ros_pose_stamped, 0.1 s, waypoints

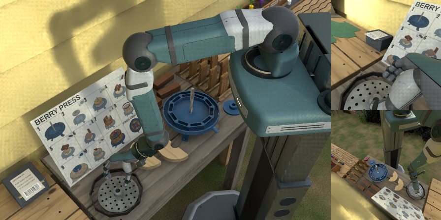R 520 39 88, 25 40 -88, 86 -52 0, 56, tips 15 11 125, 21 82 125, 4 83 125. Base. Camera 401 710 1153, -6 -68 -73, -100 9 -1
pose: {position: {x: 0.5203, y: 0.0385, z: 0.0881}, orientation: {x: -0.845, y: -0.476, z: -0.211, w: 0.117}}
gripper: {position: 0.0565}
thumb: {thumb_x: 0.0151, thumb_y: 0.0112, thumb_z: 0.1245}
index: {index_x: 0.0211, index_y: 0.0824, index_z: 0.1253}
middle: {middle_x: 0.0042, middle_y: 0.0828, middle_z: 0.1251}
base: {forward: 0.0000, left: 0.0000, turn_left: 0.000}

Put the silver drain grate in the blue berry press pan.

pose: {position: {x: 0.5215, y: 0.0407, z: 0.0780}, orientation: {x: -0.845, y: -0.477, z: -0.211, w: 0.117}}
gripper: {position: 0.0494}
thumb: {thumb_x: 0.0151, thumb_y: 0.0162, thumb_z: 0.1245}
index: {index_x: 0.0211, index_y: 0.0774, index_z: 0.1253}
middle: {middle_x: 0.0042, middle_y: 0.0778, middle_z: 0.1251}
base: {forward: 0.0010, left: 0.0000, turn_left: 0.001}
